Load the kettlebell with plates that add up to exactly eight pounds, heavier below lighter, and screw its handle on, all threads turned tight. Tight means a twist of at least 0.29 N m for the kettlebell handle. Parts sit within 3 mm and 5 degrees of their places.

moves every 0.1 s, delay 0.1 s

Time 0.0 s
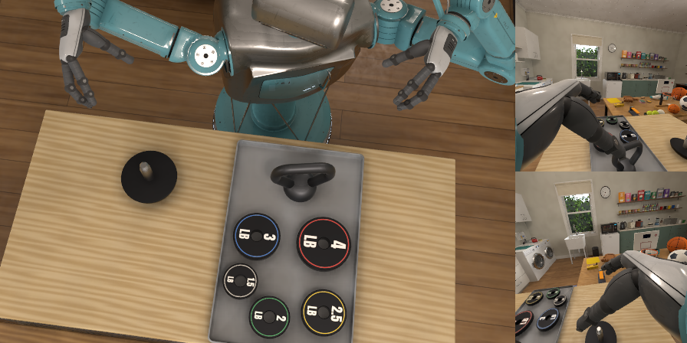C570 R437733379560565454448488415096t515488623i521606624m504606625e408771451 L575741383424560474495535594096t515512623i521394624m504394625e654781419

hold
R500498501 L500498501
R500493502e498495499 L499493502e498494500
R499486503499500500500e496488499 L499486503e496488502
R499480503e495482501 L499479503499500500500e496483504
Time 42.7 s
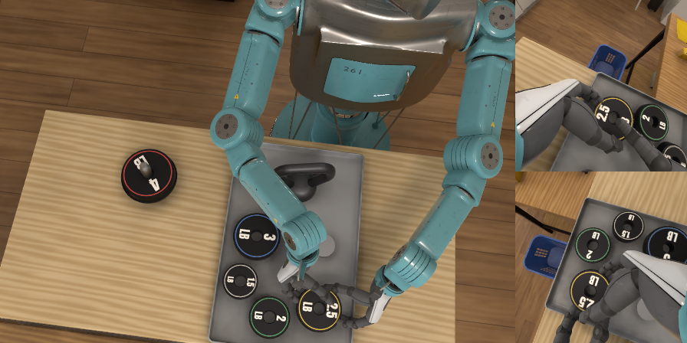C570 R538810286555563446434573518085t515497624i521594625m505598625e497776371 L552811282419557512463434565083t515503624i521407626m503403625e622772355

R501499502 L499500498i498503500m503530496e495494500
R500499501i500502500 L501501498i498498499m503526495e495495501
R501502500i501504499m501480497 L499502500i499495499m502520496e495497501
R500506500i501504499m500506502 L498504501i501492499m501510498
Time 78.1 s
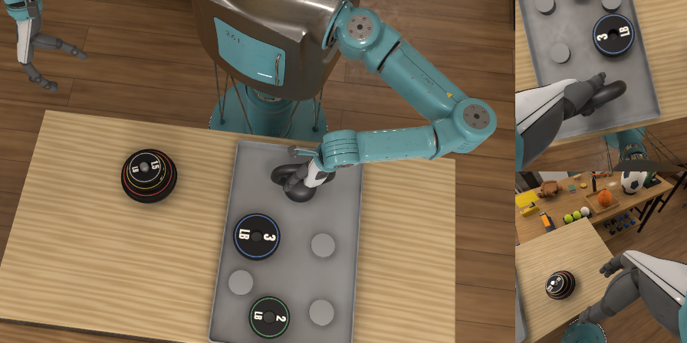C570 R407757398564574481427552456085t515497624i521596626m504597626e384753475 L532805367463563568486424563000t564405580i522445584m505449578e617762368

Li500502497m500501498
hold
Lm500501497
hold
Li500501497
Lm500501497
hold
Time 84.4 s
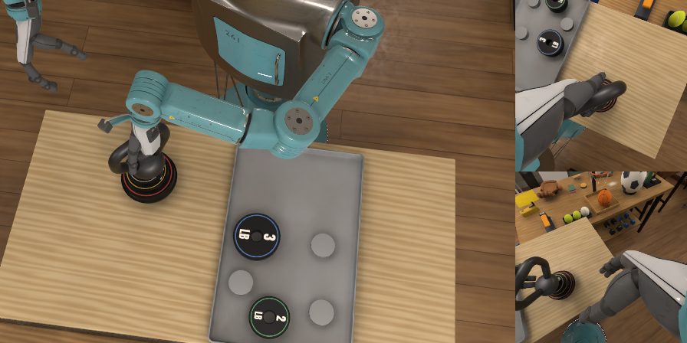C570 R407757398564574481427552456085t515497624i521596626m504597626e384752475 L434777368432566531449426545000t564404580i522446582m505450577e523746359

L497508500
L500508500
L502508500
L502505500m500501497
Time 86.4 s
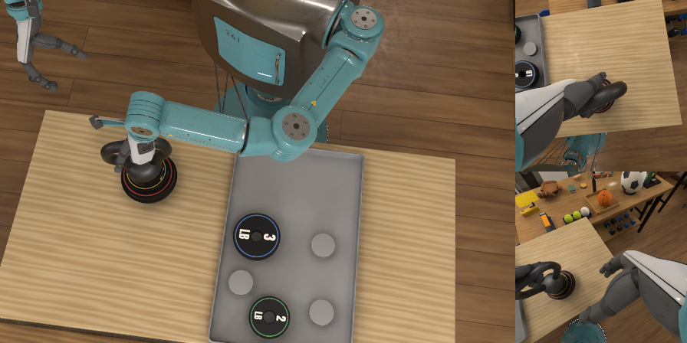C570 R407757398564574481427552456085t515497624i521596626m504597626e384752475 L437782371458566562481426565000t565405580i522448581m505452575e523751358

L501494499
L501492498
L501491498
hold
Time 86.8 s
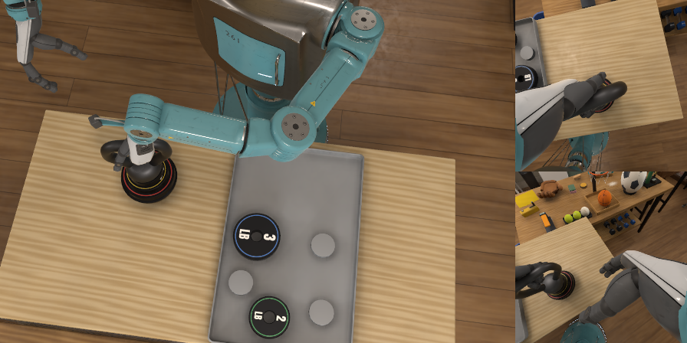C570 R407757398564574481427552456085t515497624i521596626m504597626e384753475 L437782372461566565483426565000t565405580i522448581m505452576e523751358

hold
L500496498499501501500
L500499498i500498504m500498507
L501500498499500500500i500489515m500488524
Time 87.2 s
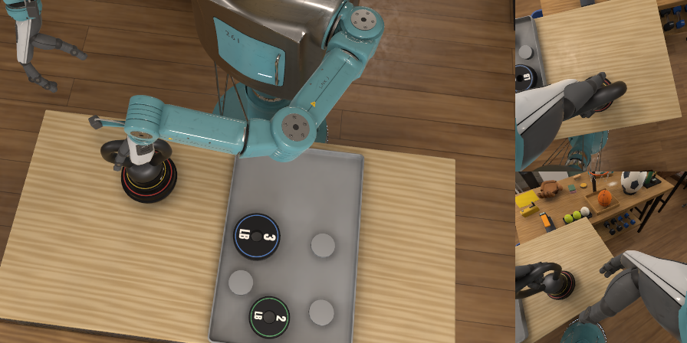C570 R407757398564574481427552456085t515497624i521596626m504597626e384753475 L437782372461564566484425564000t565405580i522448581m505452576e523751358

Li501476521m500469532
L500501500i501479516
Lm500480511
Li500491503m500489504
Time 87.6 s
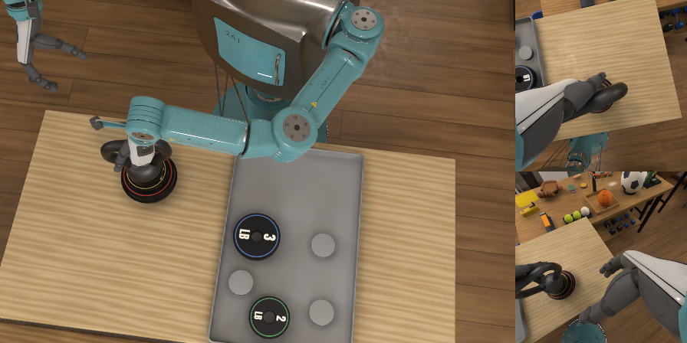C570 R407757398564574481427552456085t515497624i521596626m504597626e384753475 L438782371460565565484425565000t564405580i523428602m505427607e523751358

hold
Li500496501
hold
Lt500500499
L500498499
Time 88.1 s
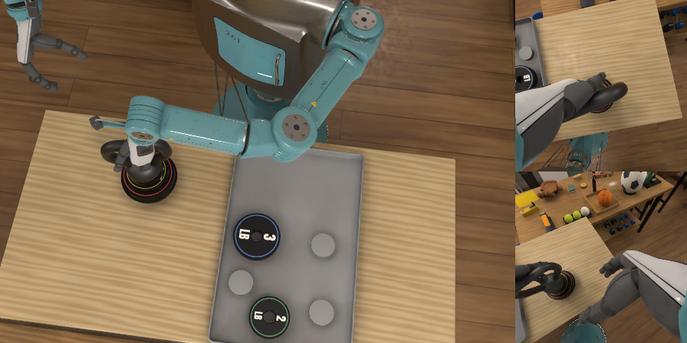C570 R407757398564574481427552456085t515497624i521596626m504597626e384753475 L438782371461565565484426565000t564405580i523419605m505416611e523751358

L504493493
L509485486
L514477476
L520472470
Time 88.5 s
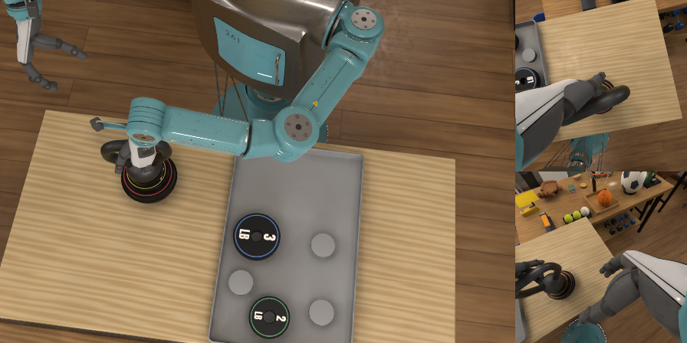C570 R407757398564574481427552456085t515497624i521596626m504597626e384753475 L439780370461565565484426565000t564405579i523419605m505416611e524750358

L530473471497498501500e527485488
L541479474494497501500e540488483
L550486479491495502500
L554492484490494502500
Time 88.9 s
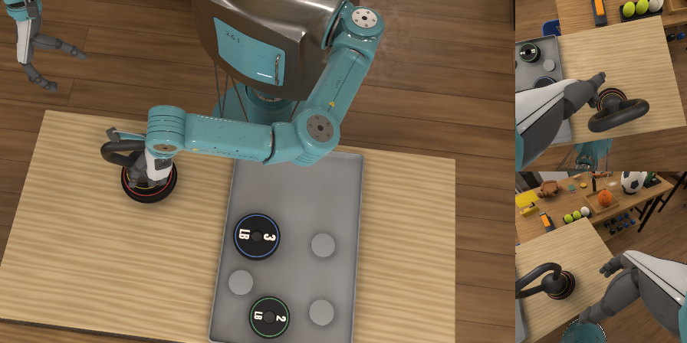C570 R407757398564574481427552456085t515497624i521596626m504597626e384753475 L449769358459567562483427567000t564405579i523419605m505416611e535744353

L555495487490494502500
L554495487490494502500
L551495487491494502500
L546496489492495501500
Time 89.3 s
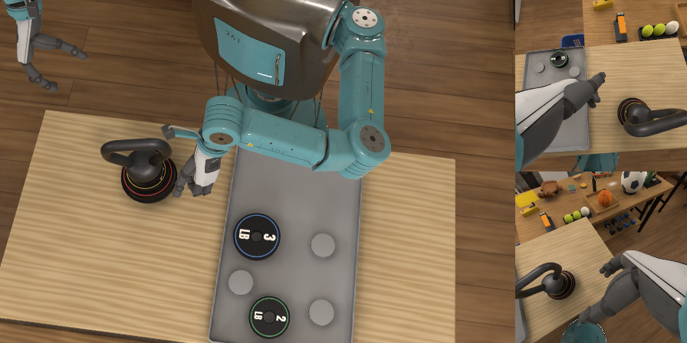C570 R407757398564574481427552456085t515497624i521596626m504597626e384753475 L474766350451574546479438576000t564405579i523419605m505416611e559745347

L536497492494496500500e535499502
L525498494495497500500e526498503
L513499497
hold
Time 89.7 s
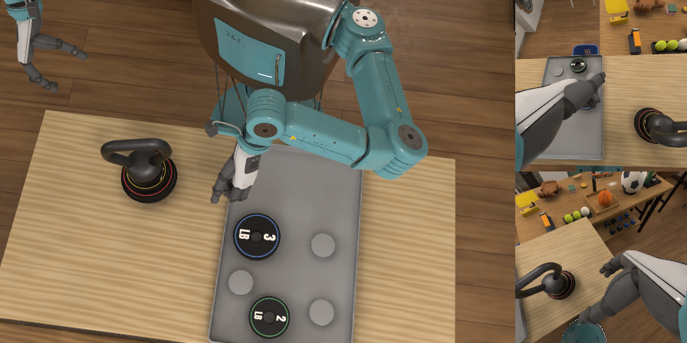C570 R407757398564574481427552456085t515497624i521596626m504597626e384753475 L490765346447577535475446580000t564405579i523419605m505416611e575745348

hold
hold
hold
hold
